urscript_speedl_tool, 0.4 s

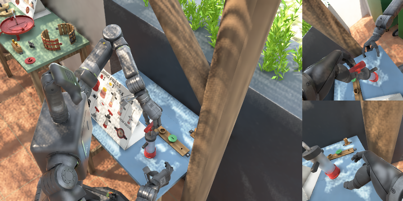R 59 1283 731, -24 58 78, 96 1 29, 79, tips 15 0 124, 24 93 126, 7 94 125, -10 40 66, -21 39 60. L 23 1104 857, 1 100 -1, -77 1 63, 17, tips 15 -31 125, 23 -63 125, 7 -62 126, -10 -43 56, -22 -42 51. Base. Camera 1352, 2 74 68, 100 -2 0

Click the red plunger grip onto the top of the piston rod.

speedl(in_tool([0.000, 0.000, 0.000, 0.00, 0.00, 0.00]), a=5) # right
rq_move(45) # right
set_thumb([0.000, 0.000, 0.000]) # right
set_index([0.000, 0.000, 0.000]) # right
set_middle([0.000, 0.000, 0.000]) # right
set_ring([0.000, 0.000, 0.000]) # right
set_little([0.000, 0.000, 0.000]) # right
speedl(in_tool([0.000, 0.001, 0.034, 0.00, 0.00, 0.00]), a=5) # left
rq_move(248) # left
set_thumb([-0.003, 0.047, 0.017]) # left
set_index([0.003, -0.019, 0.007]) # left
set_middle([0.003, -0.025, 0.012]) # left
set_ring([0.000, 0.000, 0.000]) # left
set_little([0.000, 0.000, 0.000]) # left
set_base([0.000, 0.000, 0.000])
